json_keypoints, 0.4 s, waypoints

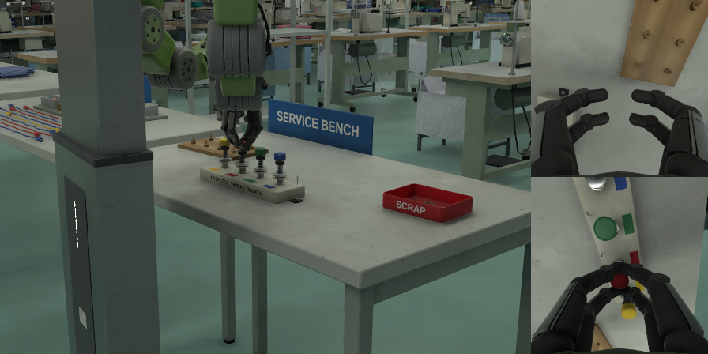R 291 177 922, 0 0 -100, -100 4 0, 0, tips 19 -3 146, 18 3 144, -18 4 146, -18 -2 144. L 391 395 929, 0 0 -100, 91 41 0, 28, tips 19 22 130, 18 -22 131, -18 -22 131, -18 22 130. Base. Camera -567 -1415 1313, 49 84 -25, 86 -50 0
{"right": {"points": [291.5, 177.2, 1042.2, 301.1, 177.0, 922.2, 281.2, 177.9, 922.2], "thumb": [19.2, -2.9, 145.7], "index": [18.4, 3.4, 144.3], "middle": [-18.4, 3.8, 145.9], "ring": [-18.4, -2.3, 143.8]}, "left": {"points": [391.2, 395.0, 1049.4, 412.8, 404.9, 929.4, 368.7, 385.2, 929.5], "thumb": [18.5, 22.3, 130.5], "index": [18.4, -22.1, 130.9], "middle": [-18.4, -21.5, 130.6], "ring": [-18.4, 21.8, 130.3]}, "base": [0.0, 0.0, 0.000]}

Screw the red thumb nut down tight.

{"right": {"points": [292.0, 177.8, 1043.5, 297.7, 169.6, 923.5, 285.8, 186.4, 923.5], "thumb": [18.5, 24.7, 126.1], "index": [18.4, -33.6, 116.5], "middle": [-18.4, -35.4, 114.9], "ring": [-18.4, 33.7, 116.2]}, "left": {"points": [391.5, 395.5, 1049.5, 413.4, 405.4, 929.4, 368.8, 385.5, 929.6], "thumb": [18.5, 22.2, 130.5], "index": [18.4, -21.6, 130.8], "middle": [-18.4, -21.6, 130.7], "ring": [-18.4, 21.8, 130.1]}, "base": [0.4, -0.1, 0.000]}
